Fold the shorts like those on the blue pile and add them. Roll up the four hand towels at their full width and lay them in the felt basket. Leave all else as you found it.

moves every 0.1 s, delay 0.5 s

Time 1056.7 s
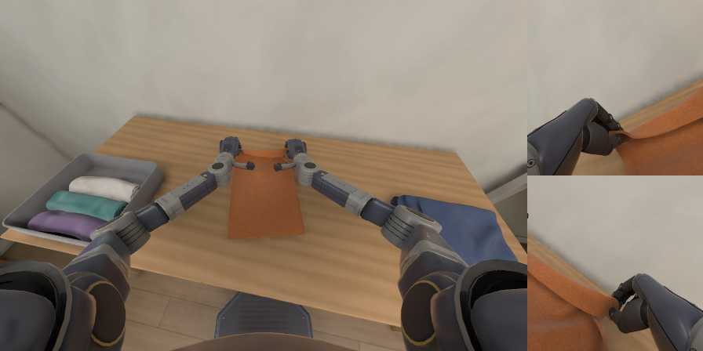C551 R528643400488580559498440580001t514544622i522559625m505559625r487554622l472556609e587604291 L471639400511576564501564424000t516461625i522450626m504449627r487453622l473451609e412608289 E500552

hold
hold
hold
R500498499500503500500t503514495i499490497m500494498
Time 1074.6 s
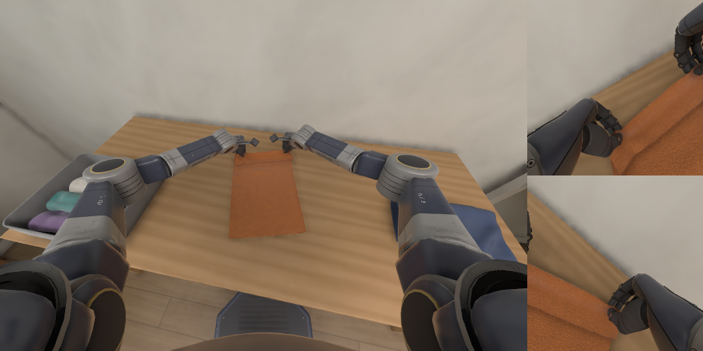C551 R526645403491599514497486599001t516542622i521559625m505558624r487555622l473558609e579578311 L475645398509599513496514401001t515459623i520443626m504443625r487448622l472446609e417580310 E500552

R500497493514501501500 L500497494514499499500e498523484
R500498493514501500500m500496499 L500498493514499500500
R500499494513501500500 L500499494513499500500
R501500494512501501500 L499501495512499499500
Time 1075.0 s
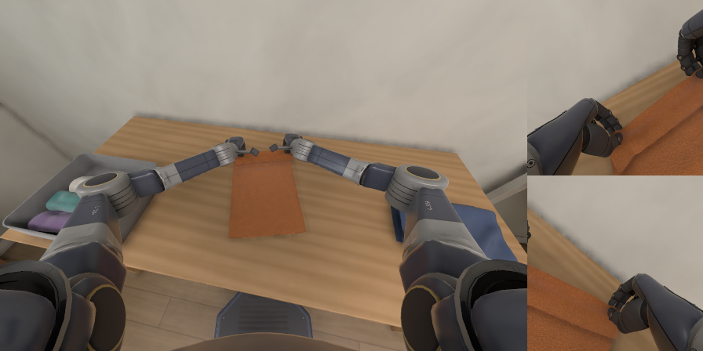C551 R526643401491594532499468595001t516542622i521559625m504558624r487554622l472556609e585583306 L475643397510594532498532405000t516458623i521443626m504443625r487449622l472447609e411586305 E500552

R500501494512501501500r500499500 L500501494512499499500
R500501494512501500500l500499500 L500500494512499500500
R500501494512501500500e494518487 L500500494512499500500
R501501492511501500500 L500501493511499500500
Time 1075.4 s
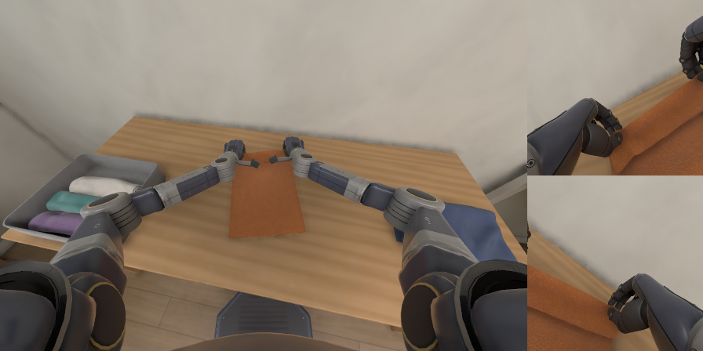C551 R525642399490586551501449586001t516543622i521559625m504558625r487554622l472556609e587594299 L475642395510586550499551414000t516458623i521443626m504443625r487449622l472447609e410597297 E500552

R500503486508501500500 L500503487508499500500e502512487
R499504482505500500500 L500503483505500500500e498508487
R499503484503500500500 L500503485503500499500e498506489
R500503487 L500504488
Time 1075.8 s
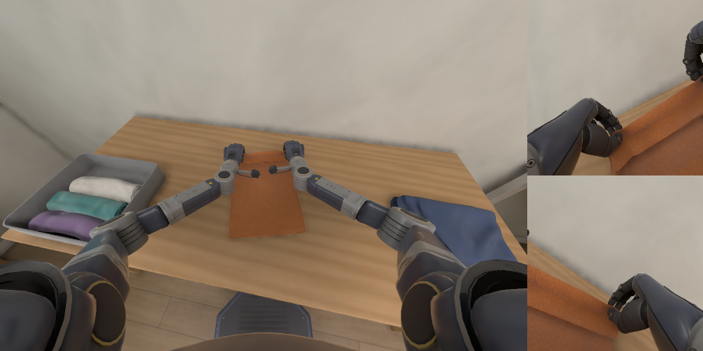C551 R525642398490575565502435576000t516543622i522559625m504558625r487553622l472555609e586605291 L475642394510576565501565424000t516458623i521442626m504443625r487449622l472447609e411607289 E500552

R500504489 L500504490500500500500
R500505489 L500504490
R500504489499500500500 L500504490499500500500
R500504490498500500500 L499504490498500500500
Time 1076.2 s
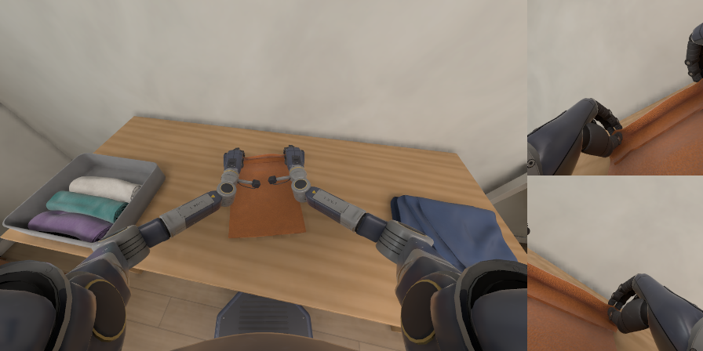C551 R525643392491568573503427569000t516543622i522559625m504558625r487553622l472555609e585611285 L475643388510568572502573431000t516458622i521442626m504443625r487449622l472447609e412613283 E500552

R500504490497499500500 L500505491498501501500
R500504490497499500500 L500505491498500500500
R500505490498500500500 L500504490497500500500
R500504490498500500500 L500503490
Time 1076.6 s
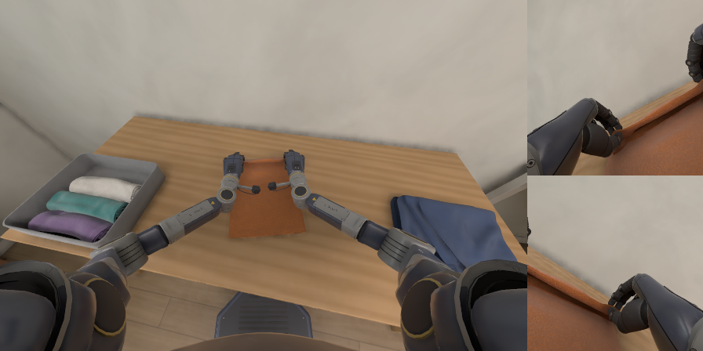C551 R525645388491568573503427568000t516543622i522559625m504558625r487553622l472555609e586614280 L475645384510568572503573431000t516458622i521442626m504443625r487449622l472447609e411615279 E500552

hold
L500500498
R500499499
hold
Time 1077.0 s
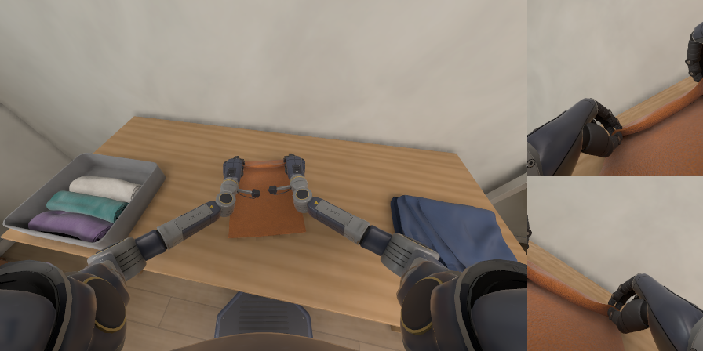C551 R525647384490571570503430571000t516543622i522559625m504558625r487553622l472555609e587615277 L475647380511571570502570429000t516458622i521442626m504443625r487449622l472447609e411616276 E500552

R501499499t500509497 L499499499499500500500t501489496i499511496
R502498500497500500500t500508497 L498498500497500500500t500494498i499508497m500503499r500498500l500498500
R502497501494500500500i499492497 L498497501495500500500t500502501i499503499m500501500r500495500l500495500
R501497501492500500500t500503499i499494498m500498499r500502500l500502500 L499497501492501501500t499506501i500500499m500499500r500493500
R501498500491499499500t499497501i499497499m500499499r500504500l500504500e508486515 L499498500490501501500t500506502m500499500r500495500l500495500
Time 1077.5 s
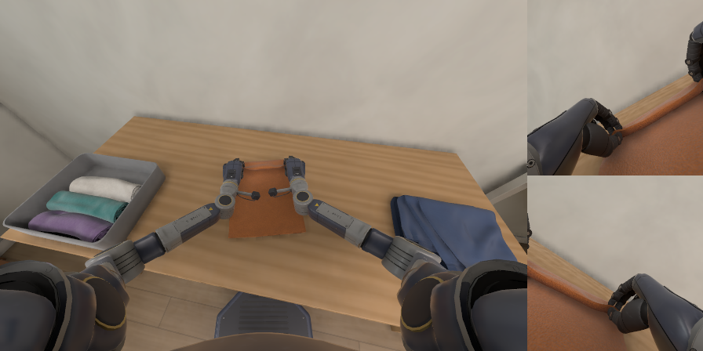C551 R525648382490572569503431572000t516543622i522559625m504558625r487553622l472555609e588616276 L475648379510572569502569428000t516458622i521442626m504443625r487449622l472447609e410617274 E500552

R500498500490499499500t499494502i500499500m499500500r500505500l500505500 L500498500489501501500t500505501e492484517
R500499500489499499500t499494502l500504500 L500498500489501501500t500503501
R500498500489499500500t499495502m500501501 L501498499490501500500t500501500
R500498499489499500500t500496501i500501500m500502500r500503500l500503500 L500499499489501500500t500501500i500498500m500498500r500498500l500498500
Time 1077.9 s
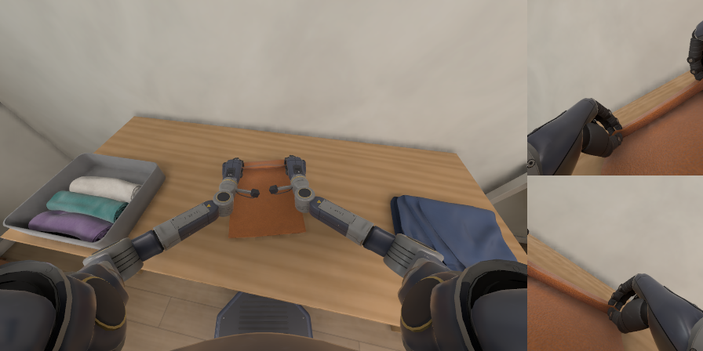C551 R526648382490576564503435576000t516543622i521559625m504558625r487553622l472555609e589614277 L475648379510576565502565424002t515459623i521442626m504443625r487446621l472444609e409616276 E500552

R500499499489499499500t500498500r500502500l500502500 L500499499488501501500e495478520
R500499500488499499500 L500499500488501501500
R500499500488499499500i500501500 L500499500488501501500
R500499500488499500500t500498500i500503500m500502500r500502500l500502500 L500499500488501500500t500502500i500498500m500498500r500498500l500498500
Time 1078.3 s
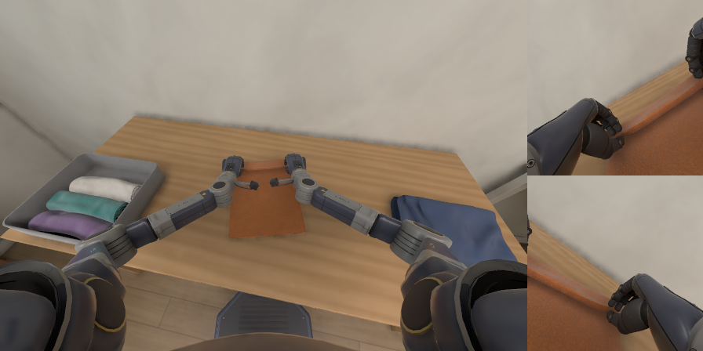C551 R526648382490585552501448586006t515537624i521558625m503557625r487558622l472560609e592608283 L474648379510585551500552414008t515465625i521442625m504442625r487442621l472440609e406609282 E500552

R500499499489499500500e500478516 L500499499489501500500e500479516
R500498499490499499500 L500499499491501501500
R500499499491499499500 L500499499491501501500
R500499499491499500500t500497500i500502500m500503500r500503500l500503500 L500499499490501500500t500503500i500497500m500497500r500497500l500497500
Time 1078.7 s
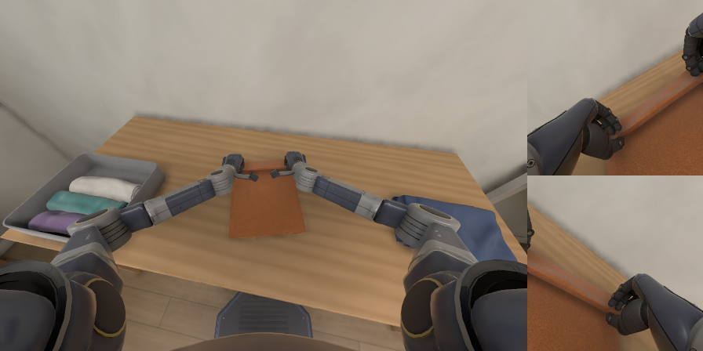C551 R526648381490593536499464593010t515534624i521559625m504559625r487560622l472562609e594599290 L474648378510593535498536407011t515466625i521441625m504441625r487440622l472438609e404601289 E500552

R500500500489499500500i500502500 L500500499489501500500
R500500500487499499500t500496500i500504500m500505500r500505500l500504500 L500500499488501501500t500504500i500496500m500496500r500496500l500495500
R500500499488499499500r500503500 L500500499488501501500t500503500r500497500
R500499498490499500500t500498500i500503500l500502500 L500499499490501500500i500498500m500498500e507488511
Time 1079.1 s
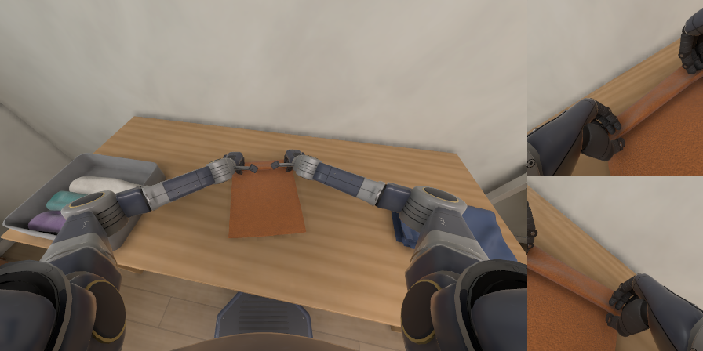C551 R526648381491597522498478597014t515532625i521561625m504561625r487562622l472564609e594590297 L475648378510597522496522403014t515468625i521439625m504439625r487438621l472437609e404593296 E500552

R500497498494500500500 L500497498494501500500
R500496498497500500500 L500496498m500499500
R500496498 L500496499499500500500
R500496499e499494503 L500496499498500500500
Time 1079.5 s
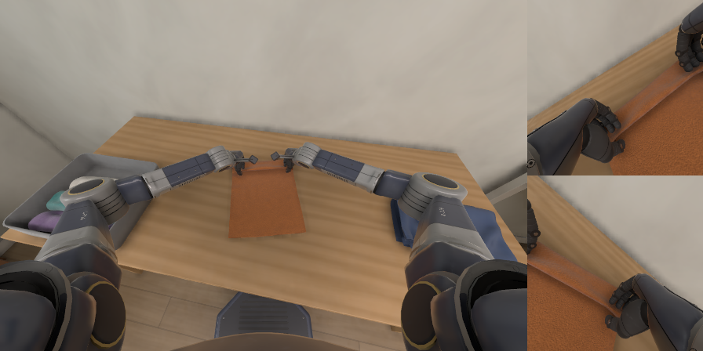C551 R526649380491599505496494600019t515530625i521564625m504564625r487565622l472567609e592584302 L474649377509599505495506400020t515470625i521436625m504436625r487435621l472433610e406587301 E500552

R500495500e499494503 L500495500500500500500
R500494500501500500500 L500495500
R500494500 L500495500502500500500
R500494501502500500500t500498500i500501500m500501500r500501500l500501500 L500493501502500500500t500501500i500499500r500499500l500499500
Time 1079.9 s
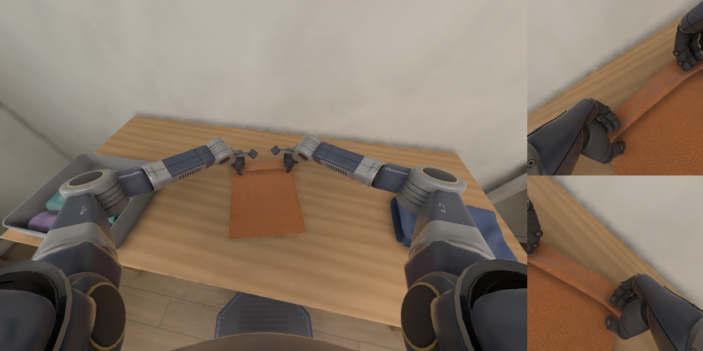C551 R526648380491599495495505600024t515528624i521566625m504567625r487567622l472568609e590581304 L475648377509599495493496400024t515472624i521434625m504434625r487433621l472431609e407583303 E500552

R500492503503500500500 L500492504503499500500
R500491506504501500500r500502500l500502500 L499491506504499500500t500502500i500498500m500499500r500498500l500498500
R500490508504501500500i500501500m500501500 L500490507504500500500
R500491507504500500500 L500491507504500500500
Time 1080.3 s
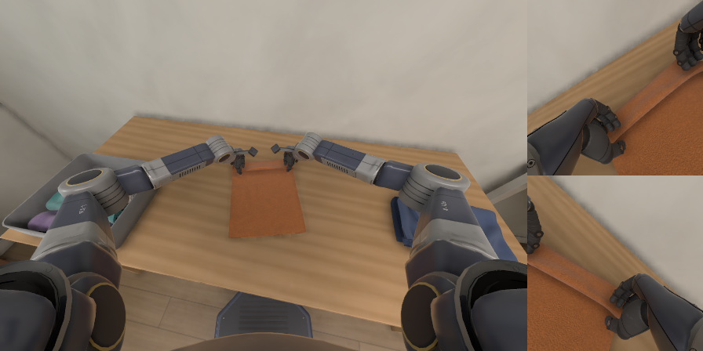C551 R526646380491600495495504600024t515528624i521566625m504567625r487567622l472568609e591579304 L475646377509599495493495400024t515472624i521434625m504433625r487433621l472431609e407582304 E500552

L500495503
hold
hold
R497504508498499500500t500498500i500501500m500501500r500501500l500501500 L499504507498499500500t500502500i500499500m500498500r500499500l501499500
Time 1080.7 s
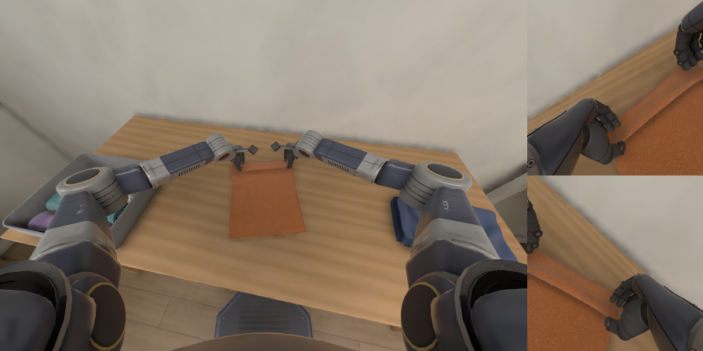C551 R526642382491600500496500600026t515526624i521567625m504567625r487568622l472570609e591579304 L474643379509600500494500400026t515474625i521433625m504433625r487432622l472430609e407581304 E500552

R494508518496497500500l500502500 L497508515496498500500e514497510
R493510523495496500500 L497510519495497500500e517497511
R494510521496497500500t501501500i500499500m500499500r500499500l501500500 L497510518496497500500t500499500i500501500m500501500r500501500l500501500e518500510
R496510512496498500500i500499500 L499510510496499500500
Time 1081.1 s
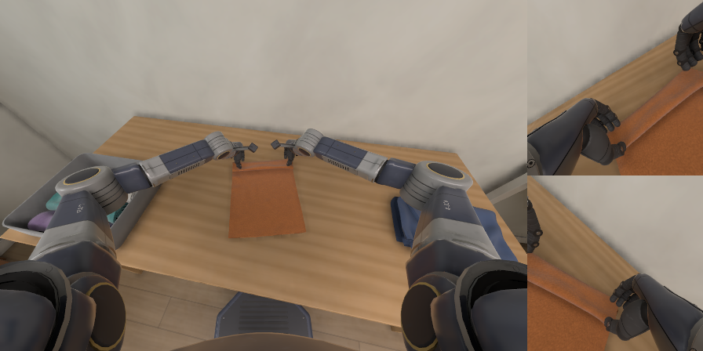C551 R526641384491600503496497600027t514526624i521568625m504568625r487569622l472570609e591578304 L475641381509600502494503400027t515474625i521432625m504432625r487431622l472429609e407581304 E500552

R499510503497499500500m501500500l500498500 L500510502497500500500t501498500m500502500l500502500
R500511499496500499500t500505499i500498500m500499500r500499500 L500512499496500500500t501495499m500501500r500501500
R500512499495500499500t500501500i500499500m500499500 L500513499495500500500t500499500
R500508499 L500508499496500500500
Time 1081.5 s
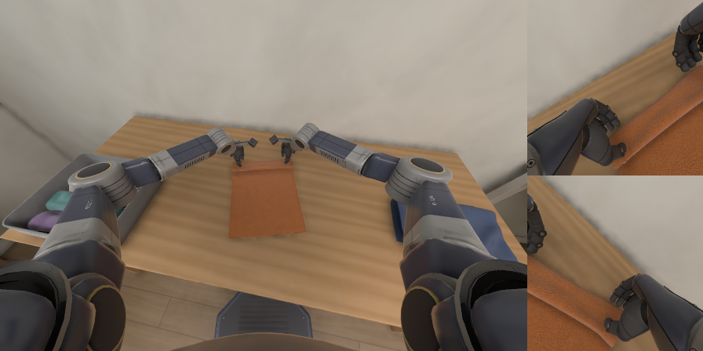C551 R524645392491600496491503600029t514524624i521569625m504569625r487570622l472572609e584578308 L473645387509600496498496400030t514476624i521431625m504431625r487430622l473428609e411580307 E500552

R500503499499500500500
Rt500499500
hold
Rr500497500l500497500 Lt500499500i500503500m500503500r500502500l500502500
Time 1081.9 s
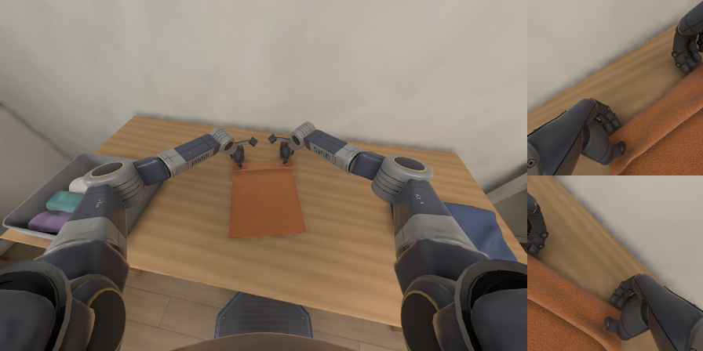C551 R523650394492599489490510599025t515527624i521567625m504568625r487568622l472570609e577580311 L473650389509599490498490401026t515473624i521432625m504432625r487432622l473430609e416582309 E500552

R501501498499500500500t500506499i500497499m500499500r500494500l500494500 Lt501495499i499502500m500501500r500505500l500505500
Rt501512497i500493498m500497499 L500502498499500500500t501488497i499505499m500503499
R500501498499500499500t501516496i499491498m500496499 Lt502482495i499507498m500504498r500504500l500504500
R500501498498500499500t501514496l501498500 L500501498498500500500i500507498m500504499
R500501498498500500500t501511497i500495499m500497499r500499500 L499501498498501501500r500502500
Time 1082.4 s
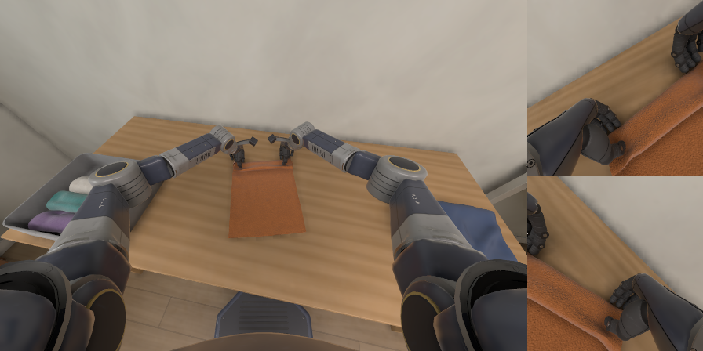C551 R523651394492599487490512599025t515527624i521567625m504567625r487568622l472570609e575581312 L473651389509599487498487401026t515473624i521432625m504432625r487432621l473430609e418582310 E500552

R500501497498500500500t500507498i500495499m500497500r500498500l500498500 L499501499498501501500i500503499m500503499l500501500
R500501497497500500500r500497500l500498500 L500501498497500500500t500492498i500504500m500504499r500502500l500502500
R500501497496499500500i500495499m500497500l500498500 L500501498497500500500
Rt500506499i500495499r500498500l500498500 Li500504499
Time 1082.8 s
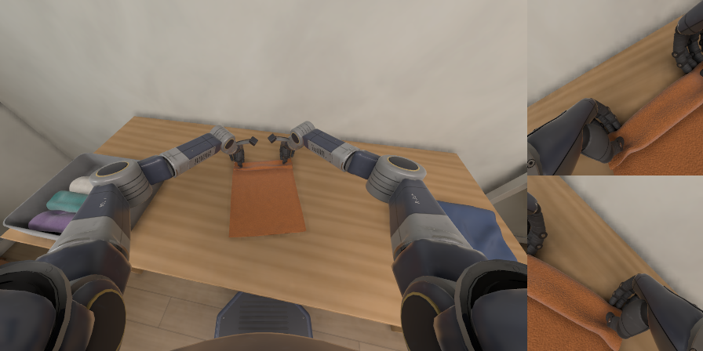C551 R523651394493599485490514598011t516536622i521561624m504564624r487562622l472564609e574581312 L473651389509599486498486401012t516464622i520438624m504436624r487437622l473436610e418582310 E500552

Rt500506498m501497499r500498500l500498500 Lt500492498i500505499m500505499r500502500l500502500
Ri500494498l500498500 L499501498t500491497
Rt500507498m500497500r500498500l500498500
Lt500491497i500506499m501505499r500502500l500502500
